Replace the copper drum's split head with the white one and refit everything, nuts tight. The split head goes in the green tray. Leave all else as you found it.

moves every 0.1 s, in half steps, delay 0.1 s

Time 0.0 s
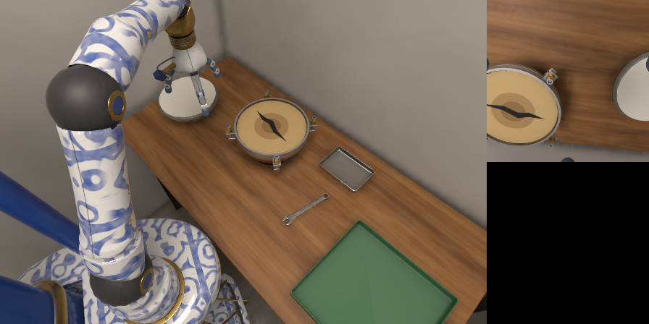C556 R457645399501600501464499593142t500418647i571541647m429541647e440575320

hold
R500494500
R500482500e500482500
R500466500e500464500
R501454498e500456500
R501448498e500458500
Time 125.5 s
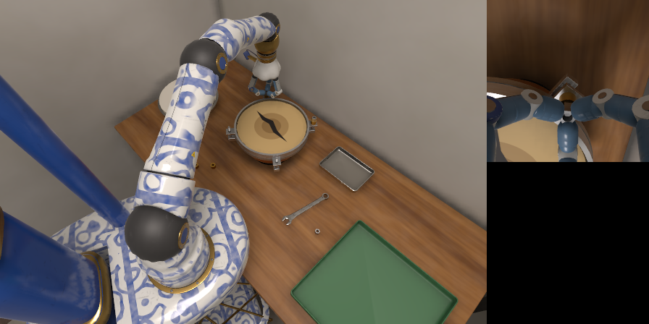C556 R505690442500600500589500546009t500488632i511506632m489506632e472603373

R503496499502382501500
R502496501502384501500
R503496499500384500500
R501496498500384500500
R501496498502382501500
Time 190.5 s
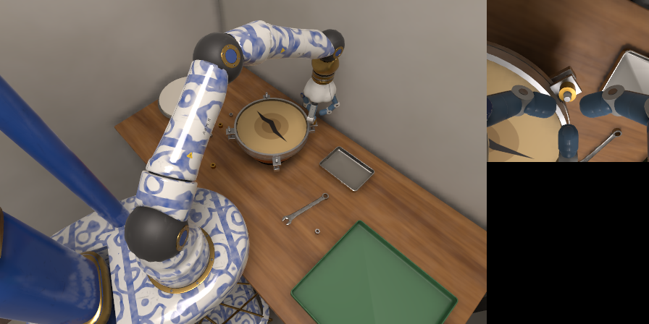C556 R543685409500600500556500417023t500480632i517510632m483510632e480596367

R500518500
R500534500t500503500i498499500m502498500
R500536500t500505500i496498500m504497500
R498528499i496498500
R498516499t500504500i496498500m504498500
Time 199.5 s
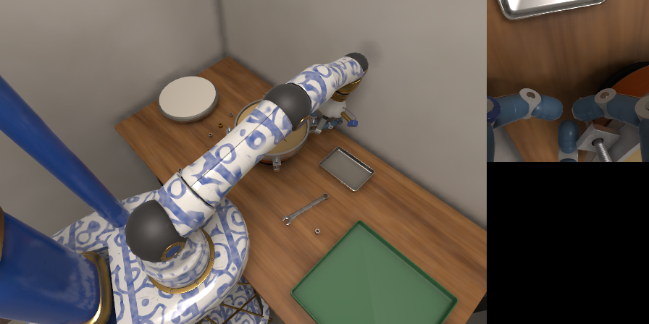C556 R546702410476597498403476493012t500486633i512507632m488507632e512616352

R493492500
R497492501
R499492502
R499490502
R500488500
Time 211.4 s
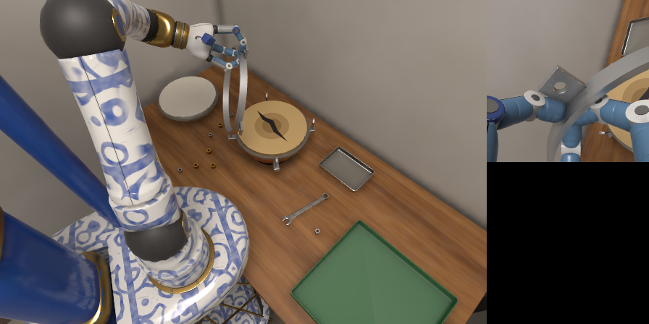C556 R486625410591540511462591482002t500490632i505507633m494507632e442558335

R471460494500502488500
R489464498
R498476499
hold
hold
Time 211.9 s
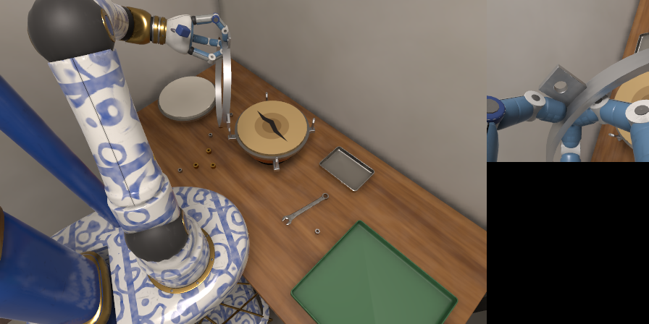C556 R481617409594534511468593483002t500490632i505507633m494506632e440558334

hold
R501496498499500502500 B499501500
B495502500
R498498499 B489504500
B484507500
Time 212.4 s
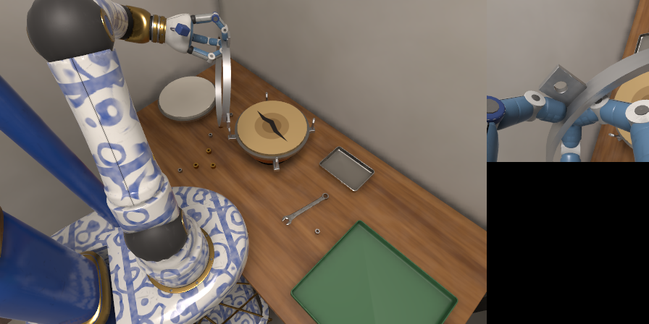C556 R480617409593534511468593482002t500490632i505507633m494506632e438558334

B479509499
B474511499
B469513500
B465514500
B462516499
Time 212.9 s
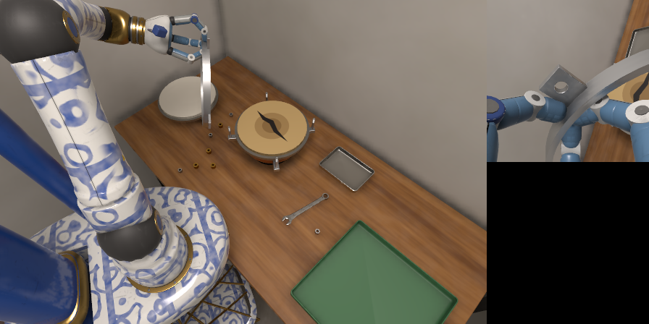C556 R467617409594534511468593482002t500490632i505507633m494507632e426558334

B460517499
B457518499
B456519499
B454519499
B455518500
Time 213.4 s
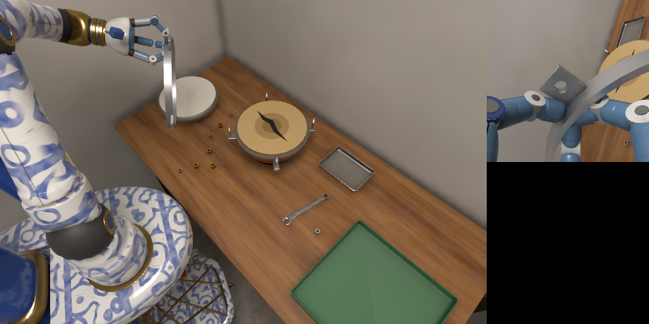C556 R440617410594534510468593483002t500490632i505507633m494506632e396558335

B455519499
B458518499
B460517499
B462516499
B466514500
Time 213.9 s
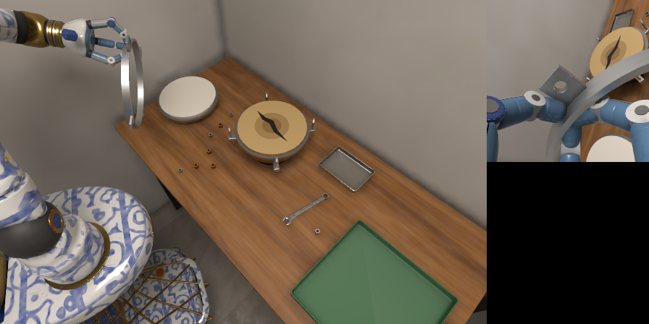C556 R417617411594534510468593483002t500490632i505507633m494506632e376558336

B470513500
B475511499
B479509499
B485506500
B490504500
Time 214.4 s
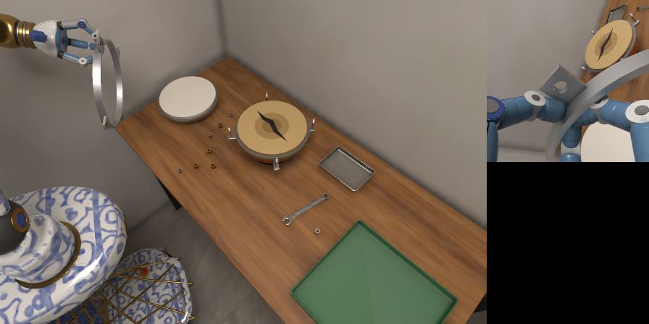C556 R399617411594534510468593483002t500490632i505507633m494506632e357558337

hold
hold
hold
hold
hold
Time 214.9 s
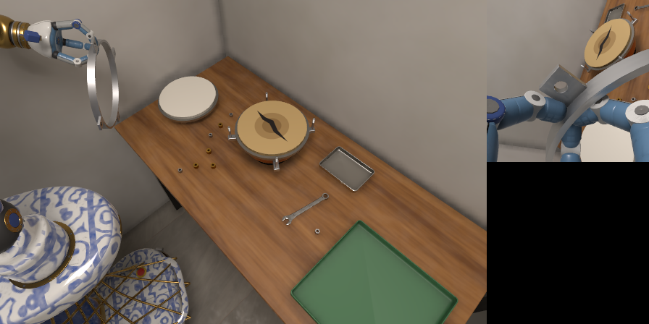C556 R398617411594534510468593483002t500490632i505507633m494506632e356558337

R508488491499504502500
R521478480499506502500
R534478467500510500500
R544482457500514500500
R557488448499516502500
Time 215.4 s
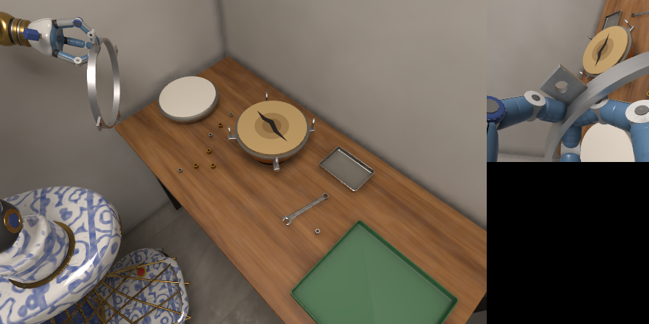C556 R402614407594534505467593484002t500490632i505507633m494506632e358557334

R567492438499518502500
R570496433500520500500
R570500433500520500500
R569504434499520502500
R569510434499520502500
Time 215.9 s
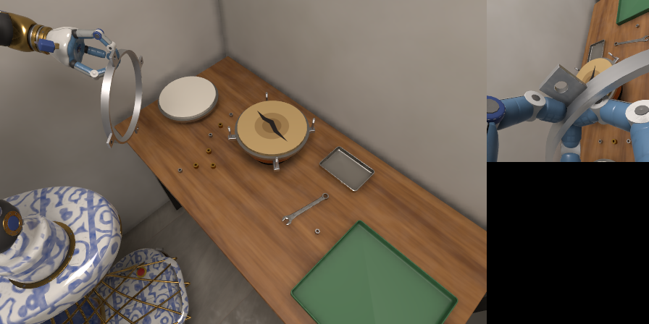C556 R420613390594534490465593490002t500490632i505507633m494506632e363553326

R569516434499520502500
R568518436499520502500
R568524436502520501500
R567532438502518501500
R563544442499518502500
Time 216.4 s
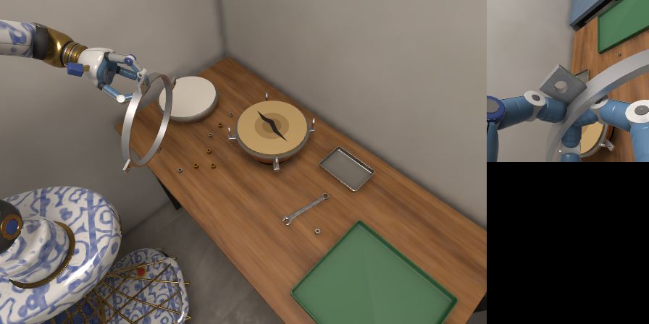C556 R441620369589534471464593498002t500490632i505507633m494506632e369553324

R558554446499520502500
R550566455499520502500
R537578466501518503500e515528565
R522590478502514501500e513538575
R511594490501510503500
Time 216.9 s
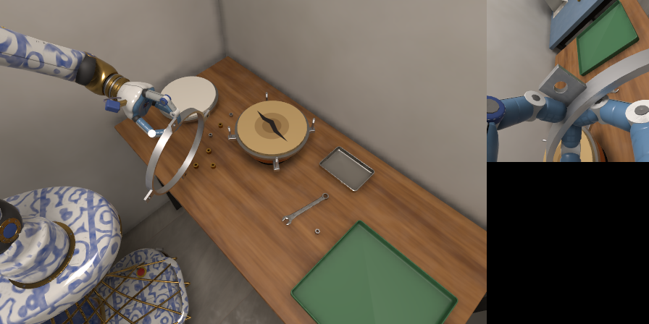C556 R454638356583534455464593504002t500490632i505507633m494506632e374559340

R515594490504506509500
R526586483508502514500
R548566470513500524500
R567548461519498535500
R578538456521498538500
